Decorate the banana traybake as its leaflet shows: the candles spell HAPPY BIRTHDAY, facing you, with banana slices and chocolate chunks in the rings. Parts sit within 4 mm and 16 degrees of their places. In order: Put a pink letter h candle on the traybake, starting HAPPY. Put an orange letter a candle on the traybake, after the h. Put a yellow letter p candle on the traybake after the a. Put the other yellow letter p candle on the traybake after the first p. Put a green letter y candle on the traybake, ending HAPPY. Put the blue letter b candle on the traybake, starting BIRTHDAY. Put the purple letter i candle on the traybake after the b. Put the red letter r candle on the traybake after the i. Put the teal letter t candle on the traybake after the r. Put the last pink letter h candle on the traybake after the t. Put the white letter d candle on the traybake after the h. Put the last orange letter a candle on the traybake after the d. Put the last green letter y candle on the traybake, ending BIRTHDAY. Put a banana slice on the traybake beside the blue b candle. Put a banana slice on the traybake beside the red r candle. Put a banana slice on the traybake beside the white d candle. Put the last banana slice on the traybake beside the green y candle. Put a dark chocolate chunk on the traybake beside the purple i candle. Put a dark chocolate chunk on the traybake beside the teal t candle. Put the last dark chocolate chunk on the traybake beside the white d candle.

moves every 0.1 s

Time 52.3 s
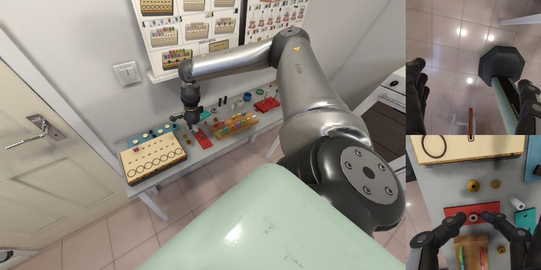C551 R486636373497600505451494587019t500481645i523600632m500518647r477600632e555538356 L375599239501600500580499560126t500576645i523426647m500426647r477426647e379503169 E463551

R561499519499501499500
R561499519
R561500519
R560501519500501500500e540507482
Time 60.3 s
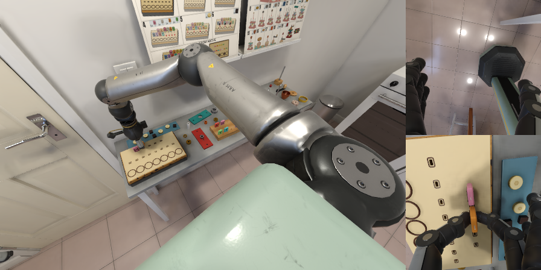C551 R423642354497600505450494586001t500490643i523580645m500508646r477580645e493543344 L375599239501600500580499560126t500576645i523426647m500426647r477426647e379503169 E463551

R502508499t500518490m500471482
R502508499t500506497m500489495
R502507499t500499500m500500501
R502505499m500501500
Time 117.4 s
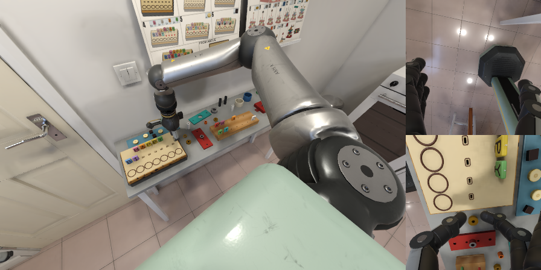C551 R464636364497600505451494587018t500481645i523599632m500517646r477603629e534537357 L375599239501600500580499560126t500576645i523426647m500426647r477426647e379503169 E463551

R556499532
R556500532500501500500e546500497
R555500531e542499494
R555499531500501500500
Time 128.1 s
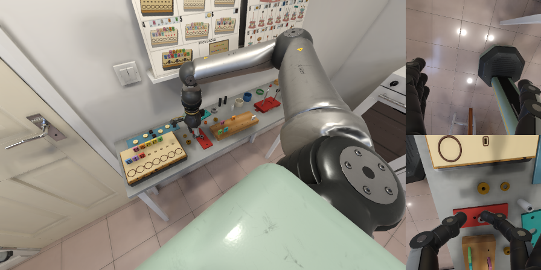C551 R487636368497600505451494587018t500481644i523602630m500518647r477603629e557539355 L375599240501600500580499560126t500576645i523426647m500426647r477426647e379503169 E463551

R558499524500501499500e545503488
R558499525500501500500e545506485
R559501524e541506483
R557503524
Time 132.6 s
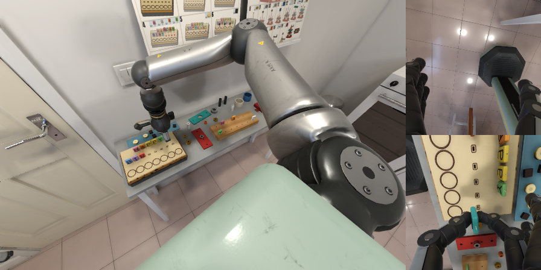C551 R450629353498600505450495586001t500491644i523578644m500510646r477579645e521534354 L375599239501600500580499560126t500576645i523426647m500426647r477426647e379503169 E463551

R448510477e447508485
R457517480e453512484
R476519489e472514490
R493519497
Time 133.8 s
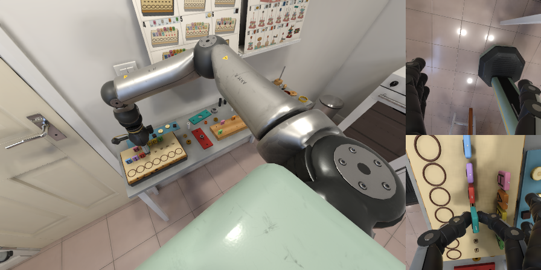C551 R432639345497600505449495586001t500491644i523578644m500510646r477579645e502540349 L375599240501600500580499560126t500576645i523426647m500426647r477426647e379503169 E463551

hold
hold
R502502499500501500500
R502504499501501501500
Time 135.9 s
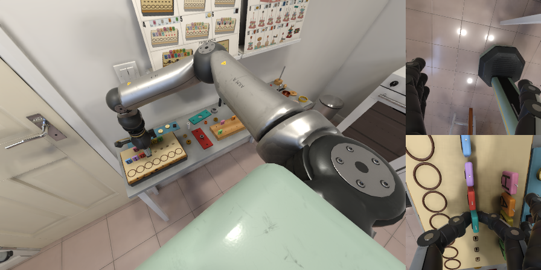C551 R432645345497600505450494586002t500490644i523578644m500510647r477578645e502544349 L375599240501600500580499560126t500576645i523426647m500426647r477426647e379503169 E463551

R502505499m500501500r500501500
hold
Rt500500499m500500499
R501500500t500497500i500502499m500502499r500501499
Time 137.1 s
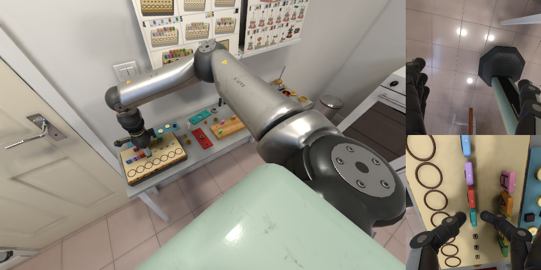C551 R432642345497600506450493586019t500481645i523602630m500518646r477602629e502543349 L375599239501600500580499560126t500576645i523426647m500426647r477426647e379503169 E463551

R528477515i500501499r500501499e525482509
R546484526
R556492532499501500500
R559497534r500503497
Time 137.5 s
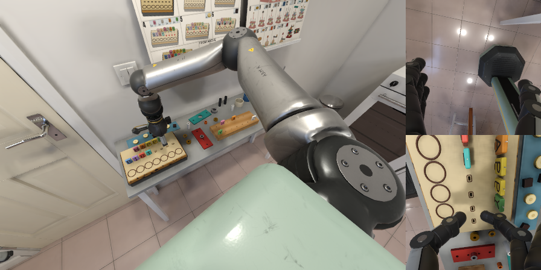C551 R452636357496600505450494587019t500481645i523601631m500518646r477600632e520538355 L375599240501600500580499560126t500576645i523426647m500426647r477426647e379503169 E463551

R560500534i500502498e553497508
R560500533500501499500
R559499533
R559500534
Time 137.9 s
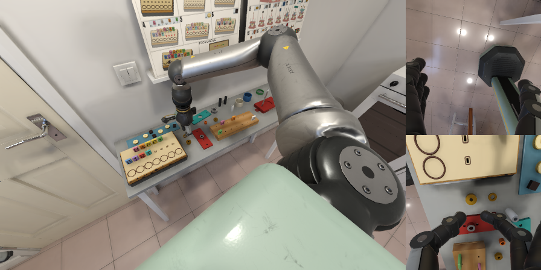C551 R478636372497600505451494587019t500481645i523601631m500518646r477601631e545537357 L375599240501600500580499560126t500576645i523426647m500426647r477426647e379503169 E463551

R559500534500501500500e547500494
R559499534
R559499534500501499500
R559500533
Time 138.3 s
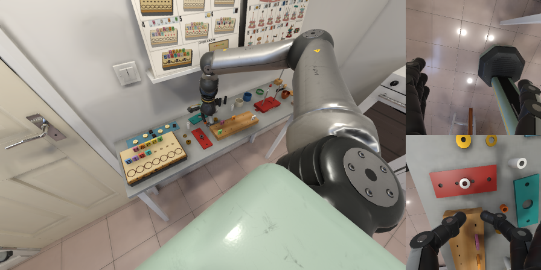C551 R503636387497600505452494588019t500481645i523601631m500518646r477601631e565538353 L375599240501600500580499560126t500576645i523426647m500426647r477426647e379503169 E463551

R558502533e530504490
R553506530e521503492
R538511521
R523513512
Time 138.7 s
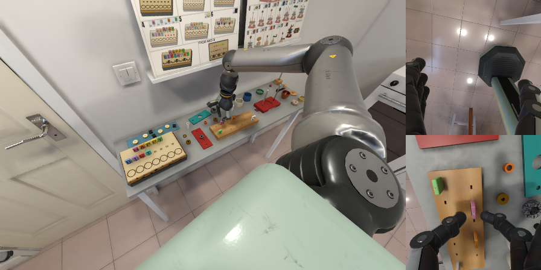C551 R523640398497600504452495588019t500481645i523601631m500518646r477601631e576541349 L375599240501600500580499560126t500576645i523426647m500426647r477426647e378503169 E463551

R510507505
R502501500
hold
R499499498500501500500
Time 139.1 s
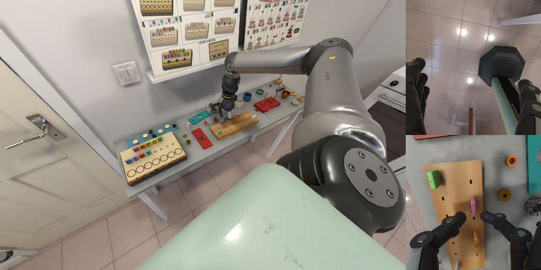C551 R524641399498600505452495588019t500481645i523601631m500518646r477601631e577542349 L375599240501600500580499560126t500576645i523426647m500426647r477426647e379503169 E463551

R500499499
hold
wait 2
R499499498
hold
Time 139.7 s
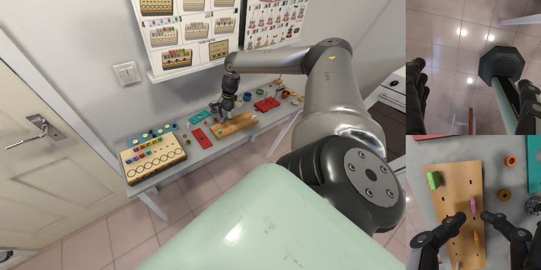C551 R524641399497600505453495588019t500481645i523601631m500518646r477601631e576542349 L375599240501600500580499560126t500576645i523426647m500426647r477426647e378503169 E463551

hold
R500499499
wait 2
R500506499
R500517500t500501500i500502498r500502498
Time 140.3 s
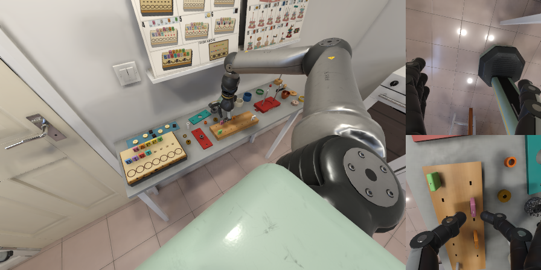C551 R524643399497600505453495588019t500481645i523601631m500518646r477601631e576542349 L375599240501600500580499560126t500576645i523426647m500426647r477426647e378503169 E463551

R501521500t500505500m500497501
R501518500m500496501
R501511499t500505500i500502498m500495500
R500504498t500506500m500494500
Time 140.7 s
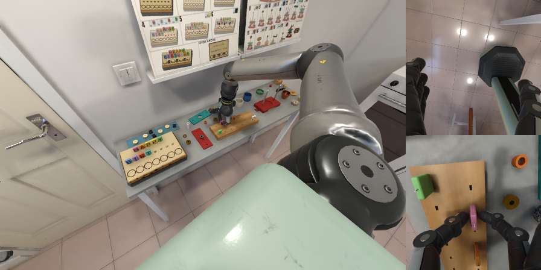C551 R524651399498600504453495588012t500485645i523600631m500514647r477600631e574545350 L375599240501600500580499560126t500576645i523426647m500426647r477426647e379503169 E463551

Rt500505500m500494500
Rt500505500m500494500
Rt500503499m500495498
R501493500t500513493i500500499m500480489r500500499
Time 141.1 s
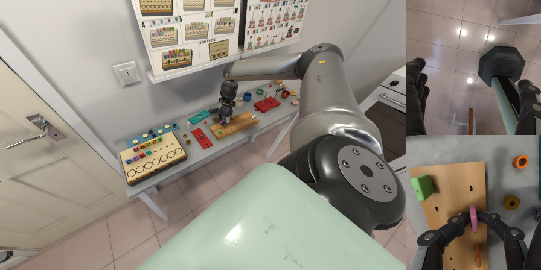C551 R524651399497600505453495588005t500488646i523600632m500511648r477600631e574545350 L375599240501600500580499560126t500576645i523426647m500426647r477426647e379503169 E463551

R501486499t500522487i500497502m500467478r500497502
R500478498t500526484i500495504m500462473r500495504
R498473497i500495504r500495504
R485469490i500497502m500462474r500496503
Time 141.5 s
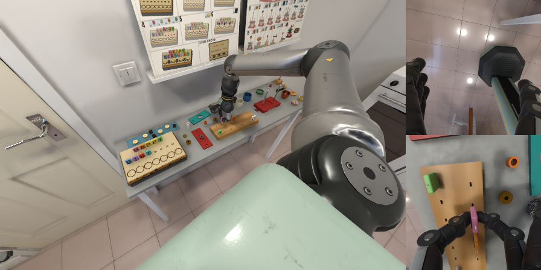C551 R523642399497600505453494588001t500491644i523592638m500509646r477592638e576543349 L375599240501600500580499560126t500576645i523426647m500426647r477426647e378503169 E463551

R466470479i500497502
R451477471500499500500r500498501
R444486467i500497502r500498501e468490511
R443493465e461491512
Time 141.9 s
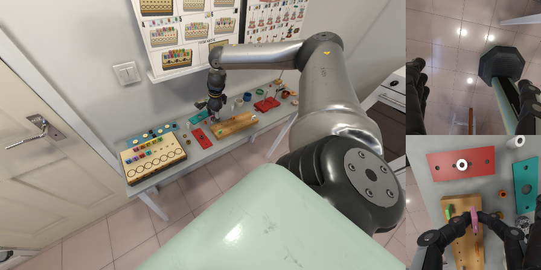C551 R504633388497600505452494588001t500491644i523589640m500509646r477589640e568539352 L375599240501600500580499560126t500576645i523426647m500426647r477426647e378503169 E463551

R443497465500499500500i500497502r500496502e457493511
R444499466
R443499465499499500500r500495503
R443499465r500495503
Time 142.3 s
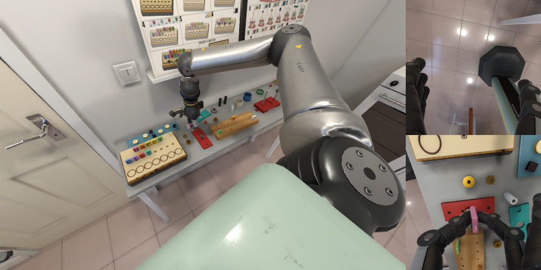C551 R479632373498600505451495587001t500491644i523587641m500509646r477585642e549536356 L375599240501600500580499560126t500576645i523426647m500426647r477426647e379503169 E463551

R443499465500498501500e446498501
R443499466e444497497
R443499466e444501494
R446502467e444504490
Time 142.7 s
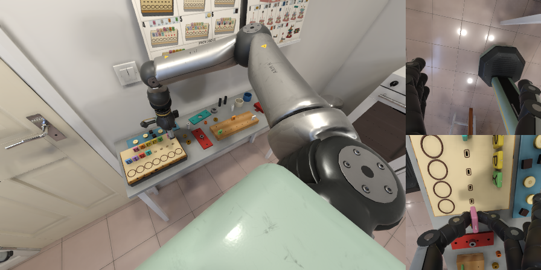C551 R454632358498600505450495586001t500491644i523586642m500509646r477581644e525536356 L375599240501600500580499560126t500576645i523426647m500426647r477426647e379503169 E463551

R450506469e447506487
R465511478e461510489
R487517490500499500500e482511495
R499514498500499501500
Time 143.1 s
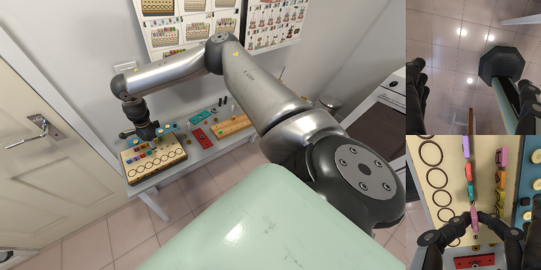C551 R439637349498600505449495586001t500491644i523586642m500509646r477581644e509539352 L375599240501600500580499560126t500576645i523426647m500426647r477426647e380503169 E463551

hold
hold
hold
hold
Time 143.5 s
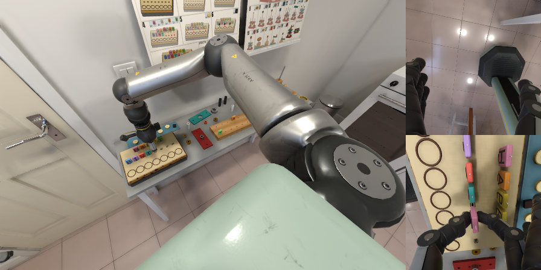C551 R438639349497600505449495586001t500491644i523586642m500509646r477581644e508540352 L375599239501600500580499560126t500576645i523426647m500426647r477426647e379503169 E463551

hold
R502500501
R503500501
hold
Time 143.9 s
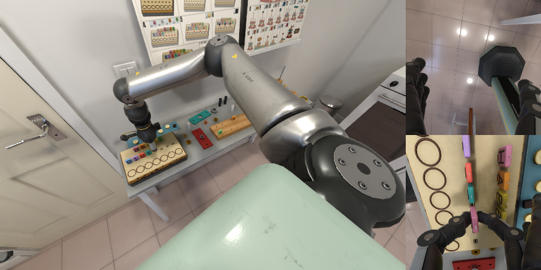C551 R439639349497600505449495586001t500491644i523586642m500509646r477581644e509540352 L375599240501600500580499560126t500576645i523426647m500426647r477426647e379503169 E463551

R502499500
hold
hold
R502502499
R502504499
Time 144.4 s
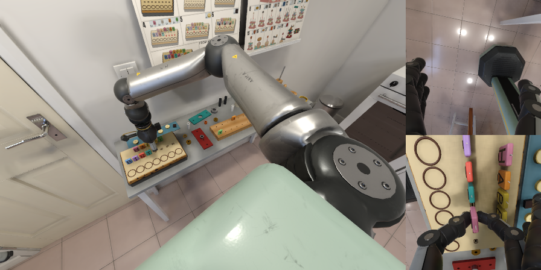C551 R439640349497600505449495586001t500491644i523586642m500509646r477581644e509541352 L375599240501600500580499560126t500576645i523426647m500426647r477426647e379503169 E463551

R501503501
R499502503
R500501501
R502501498
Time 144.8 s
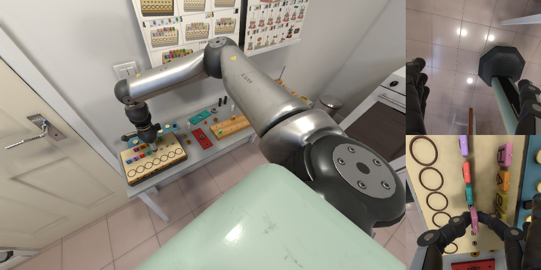C551 R438641349497600505449495586001t500491644i523586642m500509646r477581644e509542352 L375599239501600500580499560126t500576645i523426647m500426647r477426647e379503169 E463551

R504501496
R504501496
R501501500
R499500504500500500500
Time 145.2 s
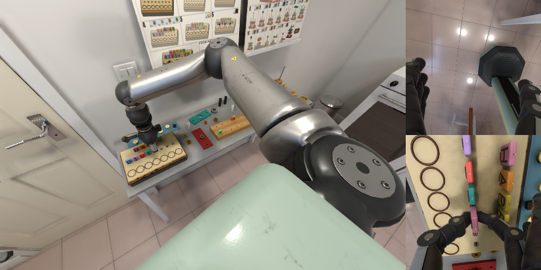C551 R439642349497600505449494586001t500491644i523586642m500509646r477581644e509542352 L375599239501600500580499560126t500576645i523426647m500426647r477426647e379503169 E463551

R500501502
R501501499
R502500498
hold
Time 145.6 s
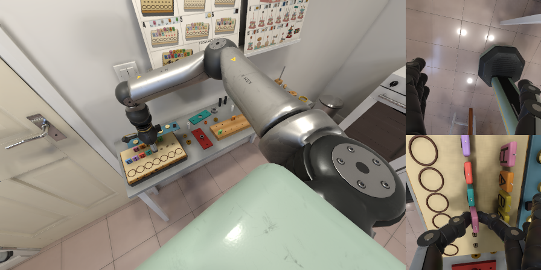C551 R439642349497600505449494586001t500491644i523586642m500509646r477581644e509543352 L375599239501600500580499560126t500576645i523426647m500426647r477426647e379503169 E463551

hold
hold
R502503499
R502507499t500518490m500469481
R502508499t500506497m500488495
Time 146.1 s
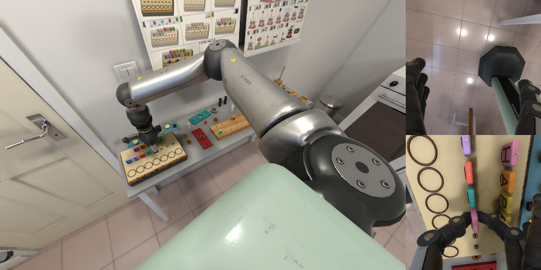C551 R439644349497600505449494586001t500491644i523586642m500509646r477581644e509543352 L375599239501600500580499560126t500576645i523426647m500426647r477426647e379503169 E463551

R501507499t500499500m500500501
R502505499m500501500
R502503499
Rt500500499m500500499
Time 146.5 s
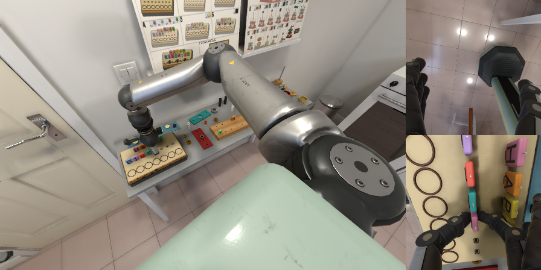C551 R439646349497600505449494586005t500489644i523586642m500512647r477581644e508545352 L375599239501600500580499560126t500576645i523426647m500426647r477426647e379503169 E463551

Rt500497499m500502499
Rt500493500i500505496m500506499r500507496
Rt500492501i500508494m500507500r500512493
Rt500495501i500509493m500504500r500515490
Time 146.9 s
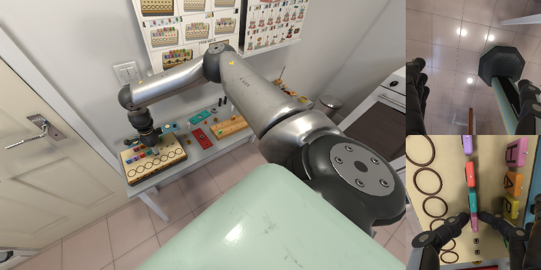C551 R439646349497600505449494586015t500484644i523590639m500516646r477587641e508545352 L375599240501600500580499560126t500576645i523426647m500426647r477426647e379503169 E463551

Ri500511491r500513490
R501498500i500509493
R501494500r500507494
R501484500
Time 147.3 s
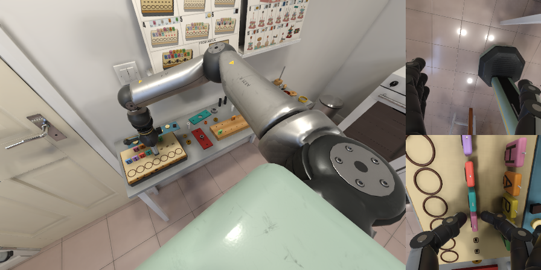C551 R439645349497600505449494586018t500482645i523601630m500518646r477596635e508545352 L375599239501600500580499560126t500576645i523426647m500426647r477426647e379503169 E463551

R509477504i500501499r500506495e509485502
R529478512e528484508
R548483520r500504496e546487512
R557492525r500502498
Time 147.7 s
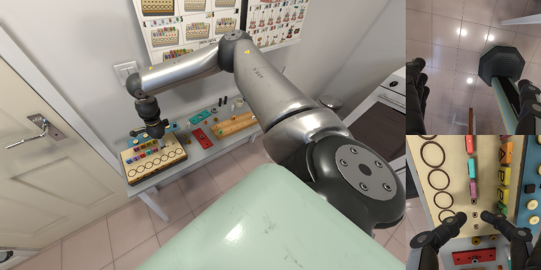C551 R450637354497600505449494586018t500482645i523602629m500518646r477601630e521538355 L375599240501600500580499560126t500576645i523426647m500426647r477426647e379503169 E463551

R561498527500501500500r500502498
R560500527
R560499527e556501500
R559499526r500503497e553499496
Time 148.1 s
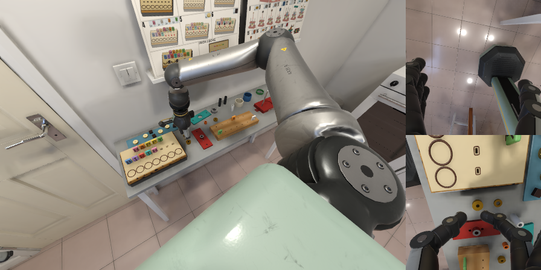C551 R472636364497600505450494586018t500482645i523602629m500518646r477601631e547538357 L375599239501600500580499560126t500576645i523426647m500426647r477426647e379503169 E463551

R560499526e552500492
R561500526500501499500e550502489
R561500526
R559499526500501500500
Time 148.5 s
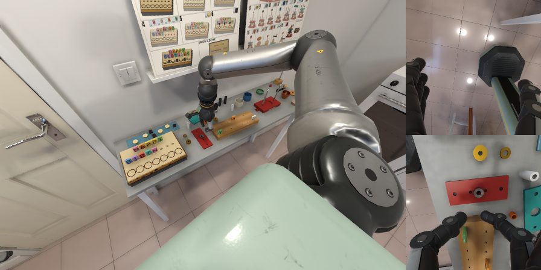C551 R502636377497600505450494587018t500482645i523602629m500518646r477600631e569539352 L375598240501600500580499560126t500576645i523426647m500426647r477426647e379503169 E463551

R560500527
R559499526500501499500
R560499526e527505485
R559499525500501499500e525504485
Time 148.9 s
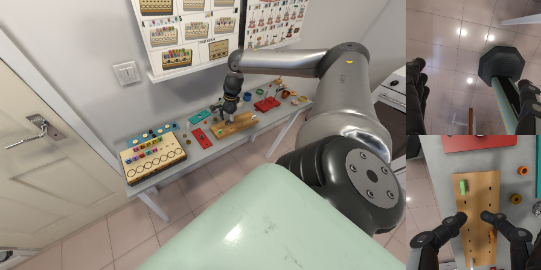C551 R528636389497600505451495587018t500482645i523602629m500518646r477600631e586543344 L375599240501600500580499560126t500576645i523426647m500426647r477426647e378503169 E463551

R559499525e522506486
R559500525e515505489
R559501526
R558503526
